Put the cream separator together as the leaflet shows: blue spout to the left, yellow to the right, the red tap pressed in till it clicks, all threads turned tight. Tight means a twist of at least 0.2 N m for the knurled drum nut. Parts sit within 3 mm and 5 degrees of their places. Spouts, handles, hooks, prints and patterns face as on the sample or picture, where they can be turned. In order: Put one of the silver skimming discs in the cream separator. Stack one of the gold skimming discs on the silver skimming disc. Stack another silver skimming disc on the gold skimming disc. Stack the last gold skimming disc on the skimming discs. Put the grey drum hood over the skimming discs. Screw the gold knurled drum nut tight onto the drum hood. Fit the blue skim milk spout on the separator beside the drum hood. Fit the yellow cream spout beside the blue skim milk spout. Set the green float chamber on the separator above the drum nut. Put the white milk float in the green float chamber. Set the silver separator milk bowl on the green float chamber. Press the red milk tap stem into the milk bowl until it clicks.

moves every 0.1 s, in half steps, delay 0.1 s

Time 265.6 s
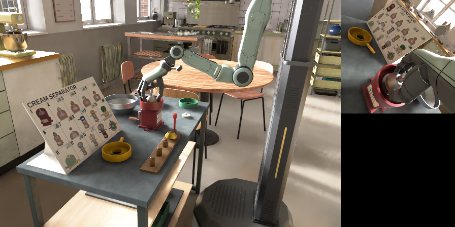C522 R478609571496600500404496472051t520520648i531591650m508590650r486551567e590575571

Rt500499500i500501500m500501500
R500500500500502500500
Rt500499500i500501500m500501500
Ri500501500m500501500
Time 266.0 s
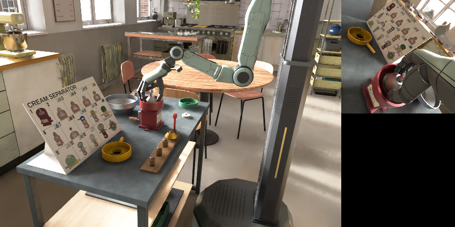C522 R478609571495600500404496473054t520519649i531592650m508592650r486551567e590575571

Rt500497500i500503500m500503500
Rt500496500i500504500m500504500
R500498500t500498500i500504500m500504500r500498505
R500478500r500499506
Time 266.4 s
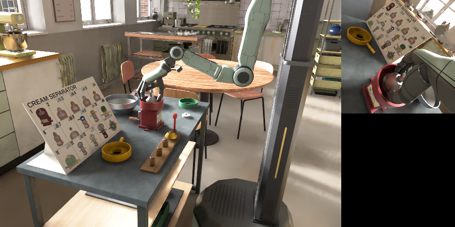C522 R478609571495600500404496473060t520516649i531595650m508595650r486551567e590575571

R500452500r500499507
R502434495500498500500r500499507
R507432489499496498500r500499506
R517454472501496497500r500499504
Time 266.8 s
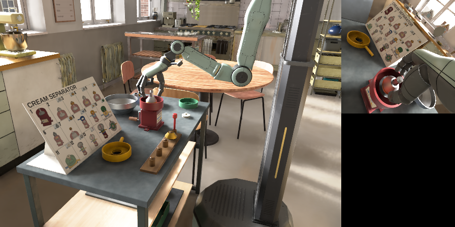C522 R478598570495600500404495472062t520516649i531597650m508597650r486549577e587575572

R529482453501496497500
R541508432499494498500
R551522419499492498500
R555528413499492498500
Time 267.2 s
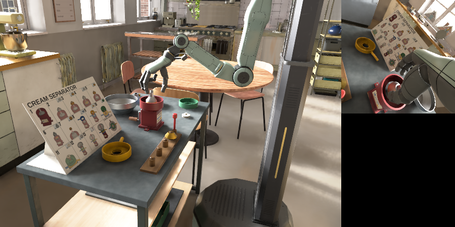C522 R484595560497600500405497469062t520516649i531597650m508597650r486548580e591576571

R555528412499492498500
R555530412499492498500
R552530417499492498500
R543540433499494498500
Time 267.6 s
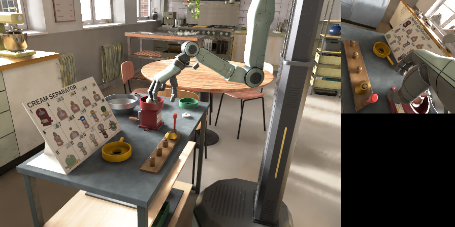C522 R498602539498600501407499463062t520516649i531597650m508597650r486548580e605575572

R529554453497494499500
R514576475497494497500
R505592492499494496500
R500582500499494498500
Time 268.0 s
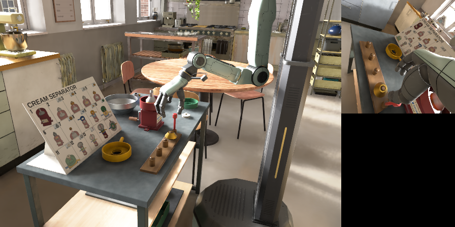C522 R504616530500600501409500459062t520516649i531597650m508597650r486548580e609575574

R499562503498496501500
R501534502498498501500
R501512502
hold
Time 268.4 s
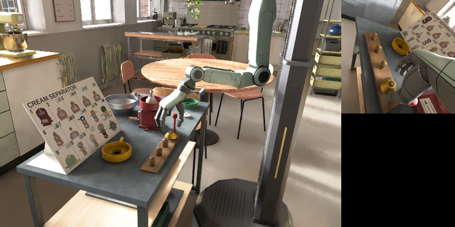C522 R504627530500600500410500456062t520516649i531597650m508597650r486548580e610575574

hold
R499512498
R501526497
R502538499
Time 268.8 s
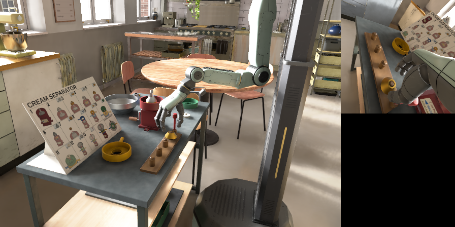C522 R504629530500600500410500456062t520516649i531597650m508597650r486548580e610575575

R502544499
R502536499
R500524500
R500514500
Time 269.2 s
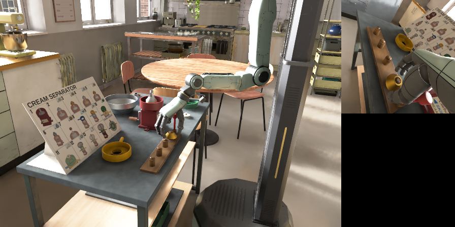C522 R504637529500600500410500456062t520516649i531597650m508597650r486548580e610575575

R500510500t500502500i500498500m500498500
Rt500505500i500495500m500495500
Ri500495500m500495500
Rt500504500i500495500m500495500
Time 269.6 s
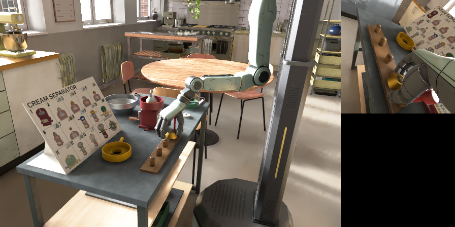C522 R504639529500600500410500456056t520519649i531594650m508593650r486548580e610575575

Rt500504500i500496500m500496500
Rt500502500i500499500m500499500
Rt500506499i499498499m500498499r500500497
Rt500508499i499497499r500500496
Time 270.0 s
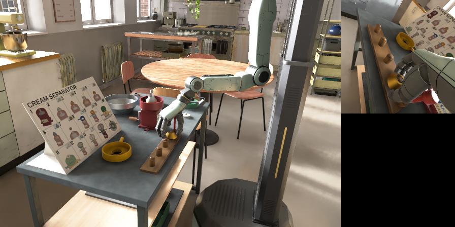C522 R504639529500600500410500456052t520520649i531591650m508591650r486548579e610575575

Rt500508499i499495499m500496499
Rm500495499r500500497
Ri500496500r500500497
R500496500r500500497
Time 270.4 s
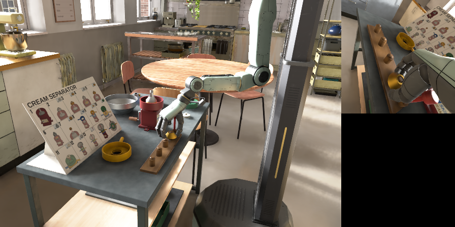C522 R504639529500600500410500456051t519521649i531590650m508591650r486548574e610575575

R500480500r500501497
R500460500
R500436500500504500500r500501497
R500420500500510500500
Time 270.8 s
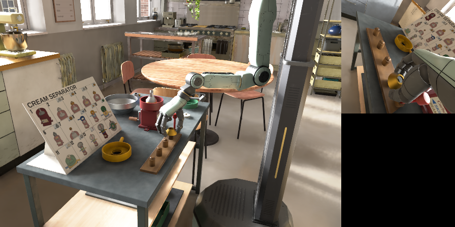C522 R504631529500600500410500457051t519521649i531590650m508591650r486549571e611575575

R497406503500514500500r500501497
R494398507502514499500
R486400520502516499500
R477408536499518498500t501508499r500501499
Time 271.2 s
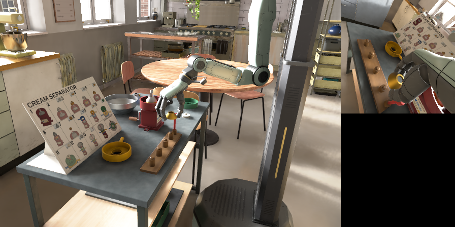C522 R503609532499600500405500468051t519521649i531590650m508591650r486550568e608575574

R463422556499516498500
R454436570502516499500
R448450579502518499500
R446458584502518499500
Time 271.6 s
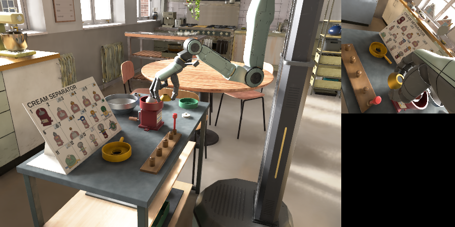C522 R495596543500600500402500478051t520521649i531590650m508591650r486551567e601576571

R445464587502516499500
R446468584502516499500
R450482578502516499500
R457498567501514502500
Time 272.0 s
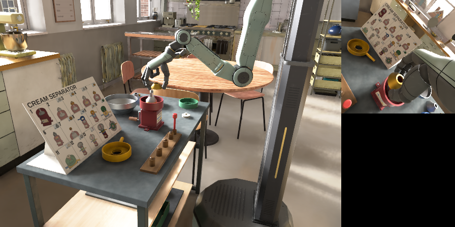C522 R483588562500600500400500491051t520521649i531590650m508591650r486551567e588575570

R472516545501510502500
R487528522503508501500
R496520508
R500508500
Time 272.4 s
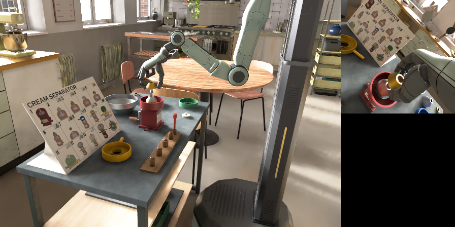C522 R478592570500600500400500498051t520521649i531590650m508591650r486551567e584575571

hold
hold
R500512500
R500524500499500498500
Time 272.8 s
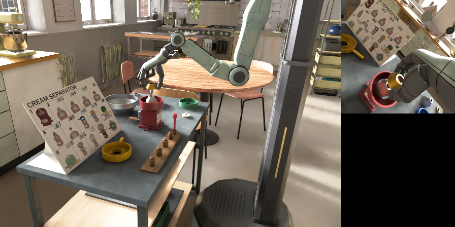C522 R478593570500600500400500498051t520521649i531590650m508591650r486551567e585575571

R500534500
R501538502
R501542502
R500540500
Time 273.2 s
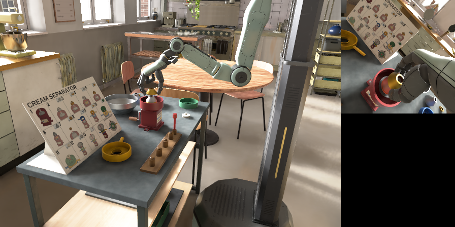C522 R478602571501600500400501498051t520521649i531590650m508591650r486551567e588575571

R500534500
R500524500
R500514500
R500508500t500506499i500497499m500497499
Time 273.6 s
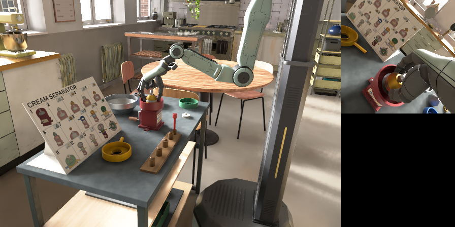C522 R478607570501600500400501498051t520521649i531590650m508591650r486551567e590575571

R500504500t500502500i500499500m500499500
Rt500499500i500501500m500501500
hold
Rt500499500i500501500m500501500
Ri500501500m500501500
Rt500497500i500503500m500503500
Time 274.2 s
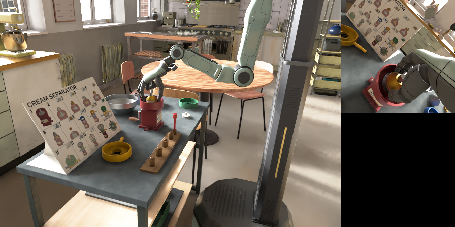C522 R478608570501600500400501498054t520519649i531592650m508593650r486551567e590575571

Rt500496500i500504500m500504500
Rt500497500i500504500r500499502
R500480500r500499506
R500458500r500499508
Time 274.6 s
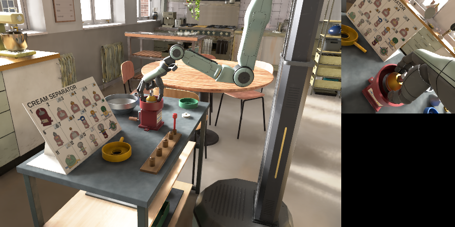C522 R478608570501600500400501498061t520516649i531596650m508596650r486551568e590575571

R500456513500502500500r500499507
R500468530500504500500t500502500i500499500m500499500r500498507
R500486558500504500500t500505500i500495500m500495500
R500504585500506500500t500509500i500492500m500492500
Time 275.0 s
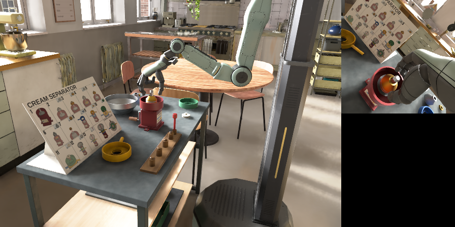C522 R478599575500600500400500500060t520516649i531596650m508596650r487548578e587575572

R501516600500508500500t500510500m500494500
R500520603500508500500t500504500i500494500m500495500
R498522603500508500500t500503500i500495500m500495500
R493524603502508499500t500501500i499499500m500499500
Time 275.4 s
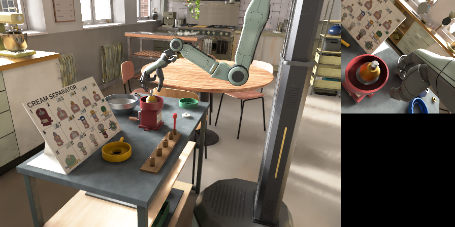C522 R478603597500600499400500505043t520525649i531587650m508588650r486548580e584575575

R485526604502508499500t500506499i499497499m500497499r500501497
R478526602503508501500t500501500i500499500m500499500r500501500
R468524597503508501500t500501500i500498500
R461524596503508501500t500499500i500501500r500500502
